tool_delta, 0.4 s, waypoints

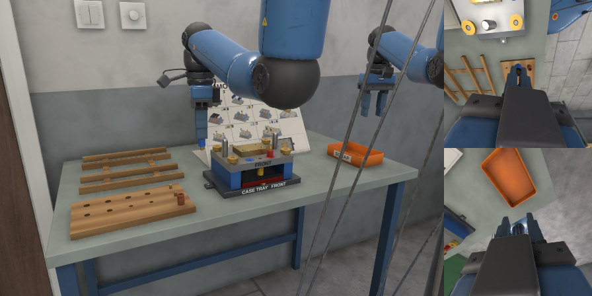R 479 201 958, 0 100 0, 100 0 2, 37. L -54 203 739, -1 100 0, 13 0 -99, 9. Base. Camera 384, 0 31 95, 100 1 0

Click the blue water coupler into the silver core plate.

R500500500 L598474508499500503491 B500500500
